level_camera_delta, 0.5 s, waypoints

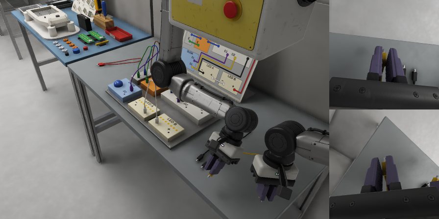R 259 602 401, -12 97 -20, -99 -11 4, 11. L 137 627 504, -44 84 -32, -59 0 81, 11. Base. Camera 714, -1 62 79, 100 1 0

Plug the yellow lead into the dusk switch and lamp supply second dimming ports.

R432486503553515483489 L441475540524533453489
